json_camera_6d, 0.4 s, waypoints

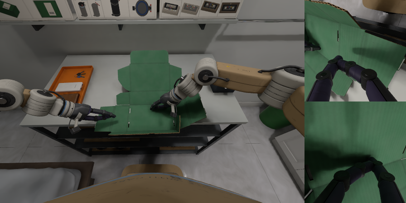R 32 38 616, -44 41 80, -90 -23 -37, 0, tips 0 25 137, 0 32 157. L -210 79 545, 61 32 73, -75 52 40, 0, tips 0 -25 137, 0 -32 157. Base. Head 0 54. Camera 1312, 0 -58 -81
{"right": {"position": [0.032, 0.038, 0.616], "rotation": [-0.030, 0.884, -0.467, -0.899, -0.228, -0.373], "gripper": 0.000, "thumb": [0.000, 0.025, 0.137], "index": [0.000, 0.032, 0.157]}, "left": {"position": [-0.210, 0.079, 0.545], "rotation": [0.251, 0.791, -0.558, -0.754, 0.522, 0.399], "gripper": 0.000, "thumb": [0.000, -0.025, 0.137], "index": [0.000, -0.032, 0.157]}, "base": [0.000, 0.000, 0.000], "head": [-0.002, 0.944]}

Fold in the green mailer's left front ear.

{"right": {"position": [0.033, 0.043, 0.622], "rotation": [-0.031, 0.883, -0.469, -0.912, -0.217, -0.349], "gripper": 0.000, "thumb": [0.000, 0.031, 0.131], "index": [0.000, 0.003, 0.153]}, "left": {"position": [-0.235, 0.152, 0.524], "rotation": [0.388, 0.747, -0.539, -0.667, 0.632, 0.395], "gripper": 0.000, "thumb": [0.000, -0.033, 0.131], "index": [0.000, -0.017, 0.154]}, "base": [0.000, 0.000, 0.000], "head": [-0.001, 0.944]}
